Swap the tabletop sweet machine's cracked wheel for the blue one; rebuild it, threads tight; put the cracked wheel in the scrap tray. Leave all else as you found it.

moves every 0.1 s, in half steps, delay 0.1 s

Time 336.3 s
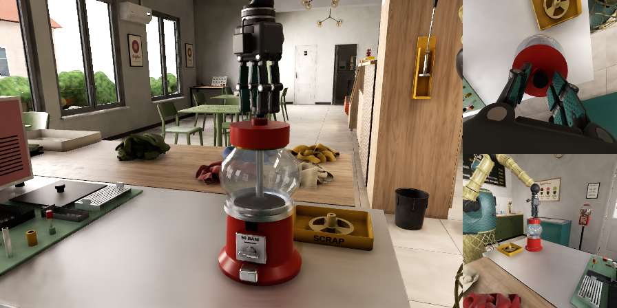C514 R512515419500600500560500420041e608386432

R503500500500416500500
R500500500499398501500e472488593
R499500501497394500500
R500500500499394499500
R501500499500396500500e466506590
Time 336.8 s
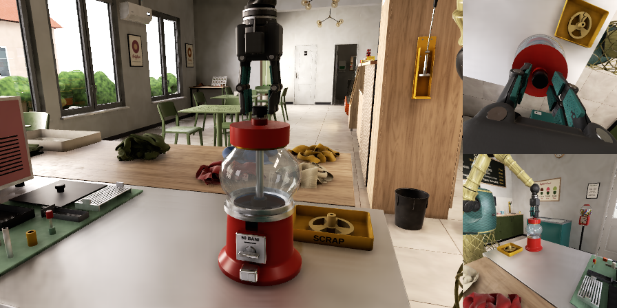C514 R512515419500600500598500480041e602383450

R500500497500396500500
R500498500500396500500
R500498500499394499500e463520589
R501500499499396499500
R500502500500396500500e462532588
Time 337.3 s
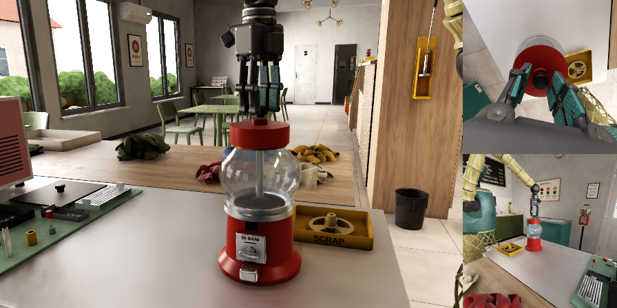C514 R512515419500600500571500571041e593386473

R500500500500396500500
R500500500499396499500
R500500500499396499500
R501500499499396499500e463544571
R501500499500396500500
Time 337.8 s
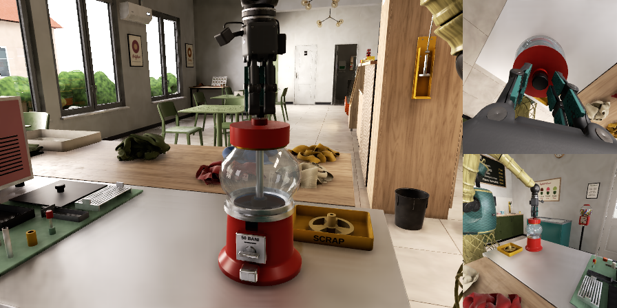C514 R512515419500600500480500598041e583396494

R500500500500396500500e469548560
R501500499499394499500
R500500500499396499500
R500500500500396500500e472548546
R501500499499394501500
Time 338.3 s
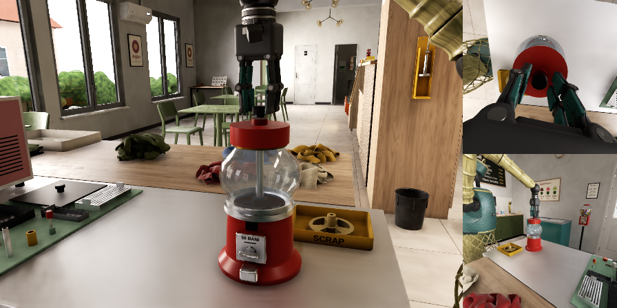C514 R512515419500600500407500538041e575408509

R500500497499394499500
R501500499499396499500e476546530
R501502499500396500500
R500502500500394500500e479546528
R500500500500394500500
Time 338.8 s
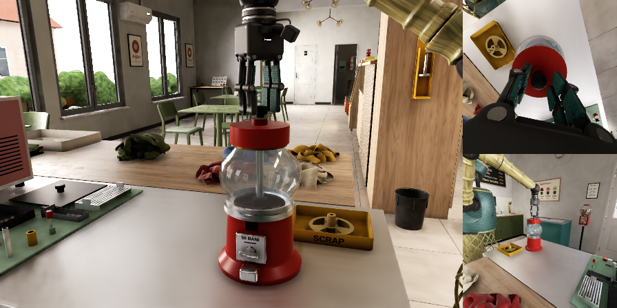C514 R512515419500600500418500443041e568421519

R500500500499396499500e481542524
R501500499499396499500
R499500499500394500500e484540518
R501500499500394500500
R501500499499396499500
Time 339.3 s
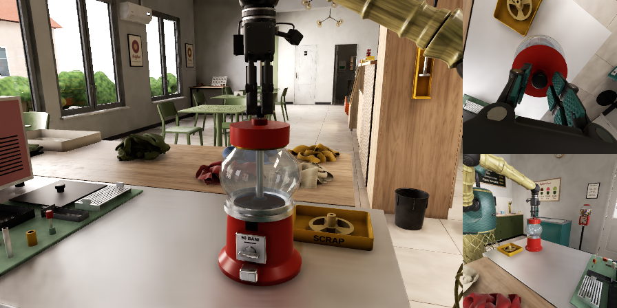C514 R512515419500600500502500400041e563432525

R501498499499396499500e487534515
R500500500500396500500
R500500500500402500500
R500500500500438500500e493522507
R501498499500478500500
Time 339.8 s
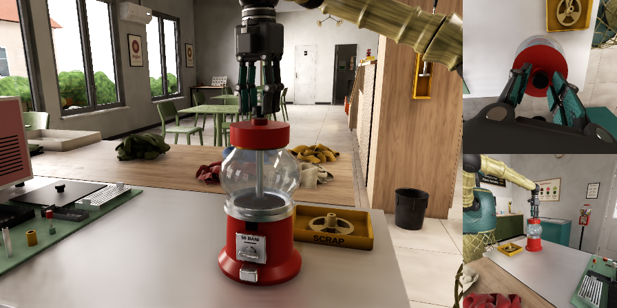C514 R512515419500600500584500445041e560440528

hold
R500500497
hold
hold
hold
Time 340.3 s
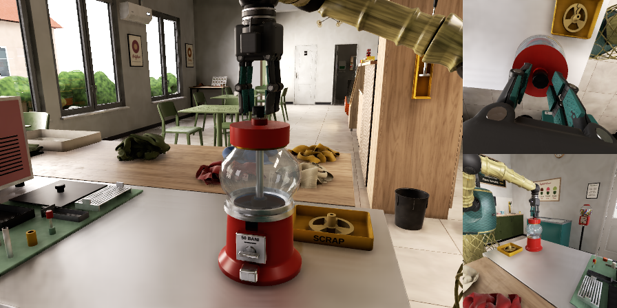C514 R512515419500600500588500453041e560442528

R501500499
hold
hold
hold
R500500500500500500475
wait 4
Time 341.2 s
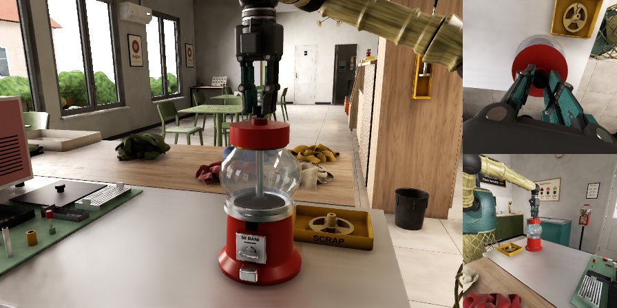C514 R512515419500600500588500453027e560442528

hold
R501498499500524500500
R501498499500566500500
R501498499500594500500e510472490
R501500499500604500500
R503500497500606500500e513468488
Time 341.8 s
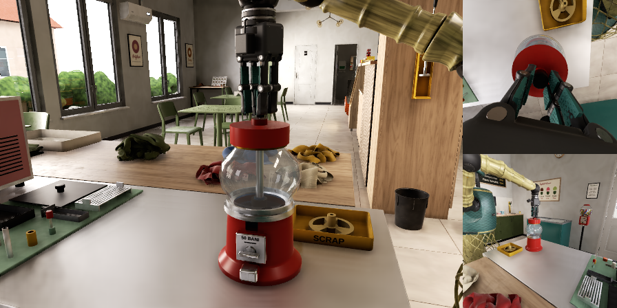C514 R512515419500600500562500422027e561438527

R502500496501606501500
R502500496500606500500e513466485
R503500494500606500500
R503500494500608500500e513464479
R503500494500608500500
